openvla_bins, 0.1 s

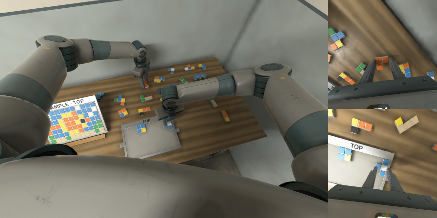R 26 72 770, 0 47 88, 92 -34 18, 38. L -128 -175 917, 0 47 88, 35 -83 44, 48. Base. Head 9 62. Camera 770, 0 -47 -88

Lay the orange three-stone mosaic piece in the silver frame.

145 122 123 128 113 100 64 129 137 116 128 133 137 75 128 128 128 128 128
